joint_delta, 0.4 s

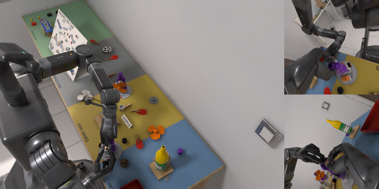R joints 21 54 -111 115 78 94 42, 225 -150 101, 56 76 32, 80 -60 1, 17, tips 14 31 124, 23 63 125, 6 64 125, -10 43 56, -22 42 51. L joints 80 12 -91 106 100 -59 -38, 257 -109 133, 0 -1 -100, 59 81 0, 21, tips 14 -28 124, 23 -64 125, 7 -64 124, -10 -43 56, -22 -42 51. Torso joints 317. Base. Camera 97 -693 1168, 33 55 -77, 86 -51 0

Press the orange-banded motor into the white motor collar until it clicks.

R497510498504493503505485t503516495i499491497m500492497r500500500l500500500 L492498492494494503493485t504467487i498514496m499515494r500500500l500500500 B500500500
